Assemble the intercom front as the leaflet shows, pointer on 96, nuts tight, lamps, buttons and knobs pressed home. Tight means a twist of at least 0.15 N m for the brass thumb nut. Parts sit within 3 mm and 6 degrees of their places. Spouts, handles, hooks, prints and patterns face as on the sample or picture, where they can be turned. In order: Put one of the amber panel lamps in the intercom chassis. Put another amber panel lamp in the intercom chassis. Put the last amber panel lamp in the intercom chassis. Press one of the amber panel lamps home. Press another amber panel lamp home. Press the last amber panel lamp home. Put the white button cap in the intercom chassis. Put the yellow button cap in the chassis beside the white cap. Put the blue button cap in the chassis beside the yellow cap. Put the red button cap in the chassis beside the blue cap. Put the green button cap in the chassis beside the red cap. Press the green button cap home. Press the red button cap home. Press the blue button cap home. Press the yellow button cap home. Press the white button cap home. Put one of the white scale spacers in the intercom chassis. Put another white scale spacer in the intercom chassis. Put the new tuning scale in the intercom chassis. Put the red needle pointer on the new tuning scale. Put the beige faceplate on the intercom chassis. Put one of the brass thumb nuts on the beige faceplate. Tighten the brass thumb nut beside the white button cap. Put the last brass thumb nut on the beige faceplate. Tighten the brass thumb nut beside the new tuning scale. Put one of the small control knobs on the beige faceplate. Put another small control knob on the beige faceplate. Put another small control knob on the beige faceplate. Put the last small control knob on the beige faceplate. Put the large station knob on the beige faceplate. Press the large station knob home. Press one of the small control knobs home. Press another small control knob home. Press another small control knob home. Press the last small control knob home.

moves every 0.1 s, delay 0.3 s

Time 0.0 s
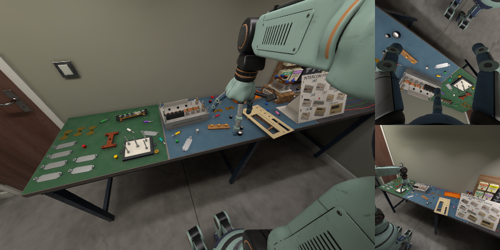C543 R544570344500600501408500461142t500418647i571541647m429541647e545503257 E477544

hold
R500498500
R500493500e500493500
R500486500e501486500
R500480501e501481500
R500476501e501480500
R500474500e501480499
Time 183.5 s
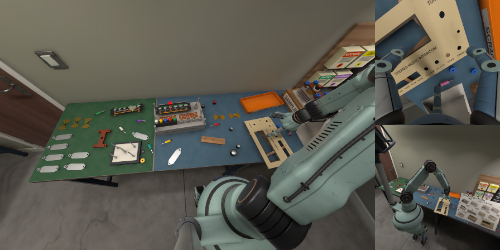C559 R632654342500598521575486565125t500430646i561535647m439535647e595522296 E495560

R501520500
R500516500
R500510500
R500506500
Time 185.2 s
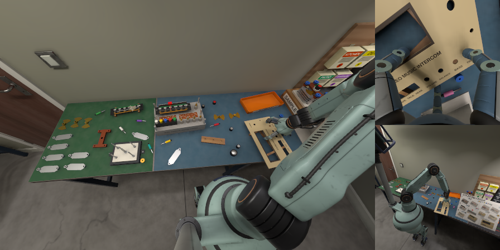C559 R633666342500598522574485565114t500432646i553531646m444532647e600530301 E495560

Ri495497500
Ri496497500
Ri496497500
Ri496497500
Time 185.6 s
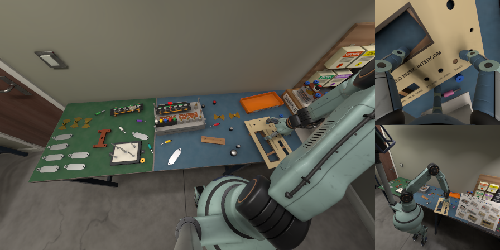C559 R633666342500598522574485565111t500431646i548528646m443532647e600530301 E495560

Ri495497500
Ri496498500
Ri496498500
Ri496498500
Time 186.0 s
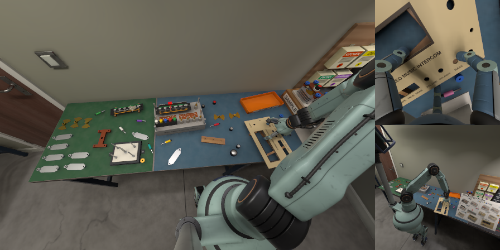C559 R633666342500598522574485565107t500431646i543525646m443532647e600530301 E495560

Ri496498500
Ri496498500
Ri496498500
Ri496498500
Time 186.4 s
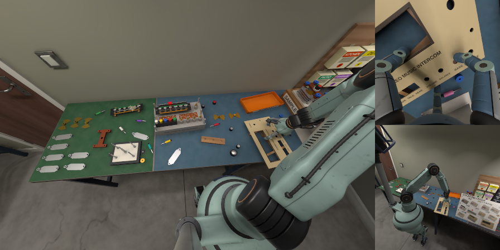C559 R633666342500598522574485565103t500431646i538522646m443532647e600530301 E495560

Ri496497500
Ri496497500
Ri496497500
Ri496498500
Ri496498500
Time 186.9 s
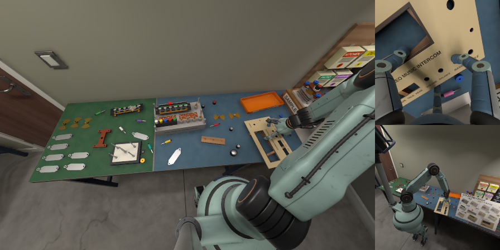C559 R633666342500598522574485565099t500431646i533519647m443532647e600530301 E495560

Ri495498500
Ri495497500
hold
Ri495497500
Ri495497500
Ri495497500
Ri494497499
Ri494497499
Ri494497499
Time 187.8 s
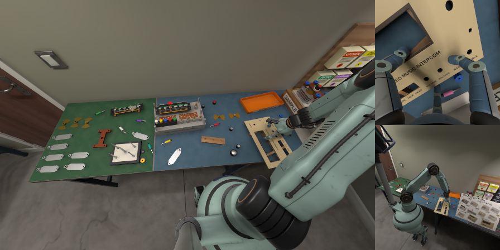C559 R633666343500597523574485565095t500431646i528516647m443532647e600529301 E495560

hold
Ri495497500
Ri495497500
hold
Ri494497499
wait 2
Ri494497499
hold
Ri496498499
Rt500514501i493496497m506497501
Rt500521500i485492494m515492501
Rt500525499i479488490m523487500
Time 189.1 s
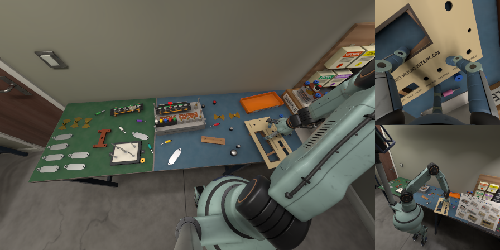C559 R633665343500597523574485565092t500431646i524514647m443532647e600529301 E495560

Rt500522499i482489491m524484499
Rt500522498i492495497m525478497
Rt500519499i495497498m521475498
Rm517474499
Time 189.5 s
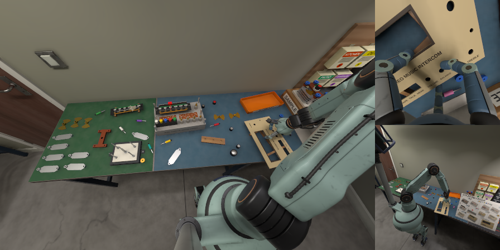C559 R633666342500597522575485565071t500442646i509505640m449536647e600529301 E495560

hold
hold
hold
Rm517473498
